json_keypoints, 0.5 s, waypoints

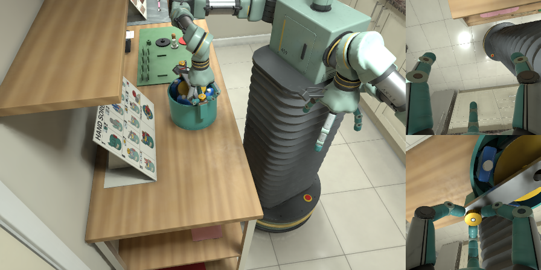R 452 -63 1054, -1 0 -100, -95 -30 1, 33, tips 0 -24 133, 21 12 133, -21 12 133. L 276 347 1188, 0 0 -100, 1 -100 0, 142, tips 0 82 147, 71 -41 147, -71 -41 147. Base. Camera 821 672 1780, -30 -59 -75, -88 47 -3
{"right": {"points": [452.5, -62.3, 1174.2, 476.7, -54.8, 1054.0, 426.6, -70.5, 1054.4], "thumb": [0.0, -24.5, 132.8], "index": [21.1, 11.8, 132.6], "middle": [-21.1, 11.7, 132.9]}, "left": {"points": [276.3, 346.9, 1308.3, 276.5, 265.6, 1188.5, 275.4, 427.7, 1188.1], "thumb": [0.0, 82.1, 146.8], "index": [71.1, -41.2, 146.5], "middle": [-71.3, -41.1, 146.7]}, "base": [0.0, 0.0, 0.000]}

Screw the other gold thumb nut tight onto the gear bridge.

{"right": {"points": [452.7, -62.1, 1174.5, 455.0, -36.6, 1054.4, 449.6, -88.6, 1054.6], "thumb": [0.0, -24.7, 133.0], "index": [21.2, 11.9, 132.6], "middle": [-21.3, 11.7, 133.1]}, "left": {"points": [276.3, 346.7, 1308.2, 276.5, 265.6, 1188.3, 275.5, 427.7, 1188.2], "thumb": [0.0, 82.2, 147.0], "index": [71.1, -41.1, 146.6], "middle": [-71.2, -41.0, 146.8]}}
